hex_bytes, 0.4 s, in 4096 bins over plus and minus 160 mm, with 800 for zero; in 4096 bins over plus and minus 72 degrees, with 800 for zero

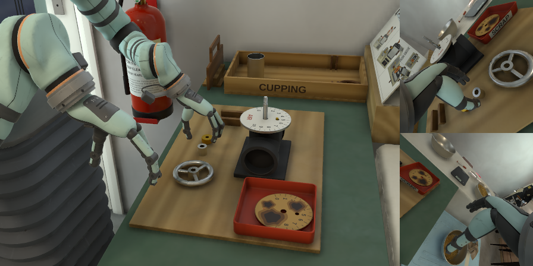R -125 363 526, 0 100 0, 93 0 -38, 81, tips 13 -10 103, 18 89 104, 3 90 105. L -21 541 898, 0 100 0, -97 0 24, 46, tips 12 -10 104, 17 -68 106, 4 -69 105. Base. Camera 599, -2 51 86, 100 5 0

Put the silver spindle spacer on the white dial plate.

80080080080080080000080080080080080080080080080080D80282D7F98027FD84180C7BA7FE80D8427F37FF8417F4800800800
